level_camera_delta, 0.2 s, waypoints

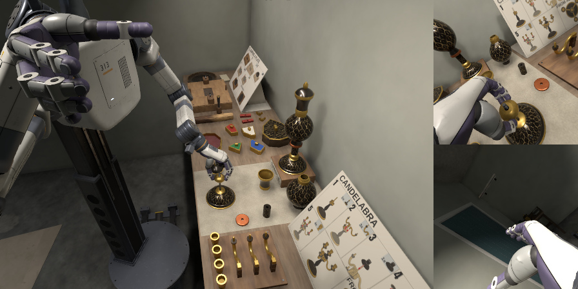R -104 82 260, 96 -2 -29, -29 0 -96, 96, tips 15 -12 123, 21 106 124, 4 106 125, -13 107 122, -28 104 102. L -26 763 767, 4 97 -22, -100 5 2, 36, tips 16 -21 124, 24 -73 125, 6 -72 125, -10 -43 56, -22 -42 51. Base. Camera 884, -3 62 79, 100 5 0

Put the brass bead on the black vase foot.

R500500500 L500537500500501500486t502483496i499508499m500507498r500501500l501501501 B500500500
